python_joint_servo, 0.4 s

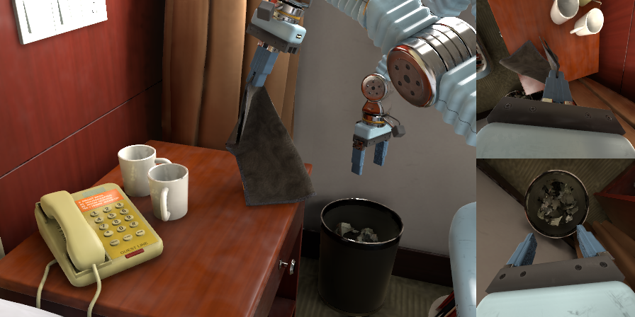R joints 28 27 -13 115 -22 28 15, 381 -472 440, 0 -1 -100, 58 82 -1, 80. L joints -42 70 10 20 -43 95 -70, 608 -150 745, 33 14 -93, 89 -36 26, 3. Torso joints 250. Camera 364 702 1007, 28 -85 -44, -95 -32 1
right.servo_j([0.497, 0.463, -0.221, 2.006, -0.388, 0.484, 0.257])
right.gripper.move(0.080)
left.servo_j([-0.735, 1.227, 0.171, 0.345, -0.753, 1.660, -1.219])
left.gripper.move(0.003)
torso.move(0.250)

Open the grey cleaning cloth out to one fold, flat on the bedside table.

left.servo_j([-0.750, 1.190, 0.175, 0.316, -0.788, 1.599, -1.519])
left.gripper.move(0.001)
